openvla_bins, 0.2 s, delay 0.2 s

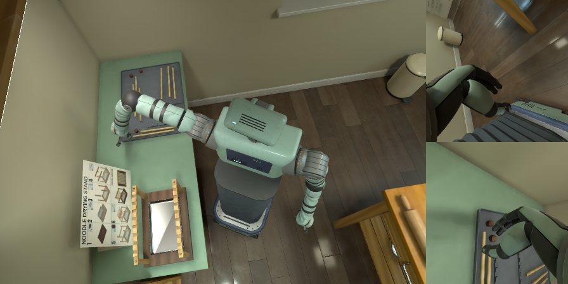R -491 -35 1567, 36 36 86, -78 -40 49, 31, tips 13 17 105, 17 61 105, 4 61 105. L 531 450 1678, -33 30 90, -81 39 -43, 30, tips 13 -18 104, 17 -61 105, 3 -60 105. Base. Camera 2300, -6 -41 -91

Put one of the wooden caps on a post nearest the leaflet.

116 118 153 130 119 154 99 128 128 128 128 128 128 128 128 128 128 128 128 128 128 128 94 128 128 128 128 128 128 128 128 128 128 128 128
